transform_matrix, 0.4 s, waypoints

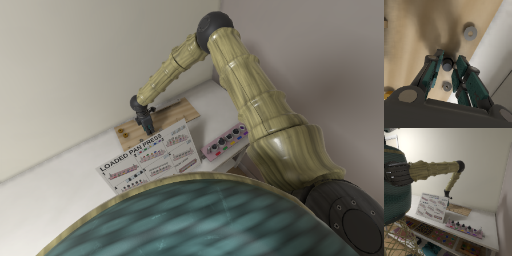R 740 29 49, 0 0 -100, -96 -29 -1, 28. Base. Head -20 54. Camera 119 -26 854, 55 -20 -81, -34 -94 0
matrix: 0.287 -0.958 0.005 0.740 -0.958 -0.287 0.003 0.029 -0.002 -0.006 -1.000 0.049; gripper: 0.028
base: 0.000 0.000 0.000
head: -0.351 0.948

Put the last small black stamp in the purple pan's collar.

matrix: 0.276 -0.961 0.004 0.740 -0.961 -0.276 0.000 0.029 0.001 -0.004 -1.000 0.049; gripper: 0.008
head: -0.353 0.947
